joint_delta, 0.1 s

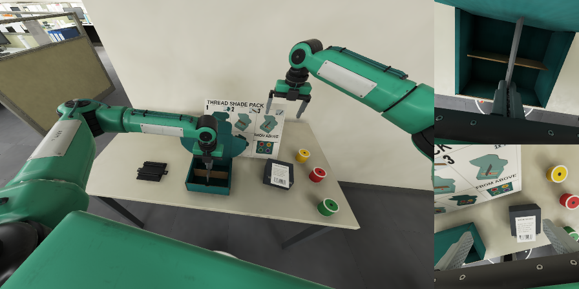R joints 96 24 -84 76 93 -100 52, 685 -118 312, 0 0 -100, 0 -100 0, 110. L joints 85 41 -96 118 82 -84 85, 482 142 131, -1 0 -100, 12 -99 0, 2. Torso joints 658. Base. Head 14 46. Camera 134 20 649, 67 17 -72, 24 -97 0

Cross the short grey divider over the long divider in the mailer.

L488497494496486508496498 B500500500
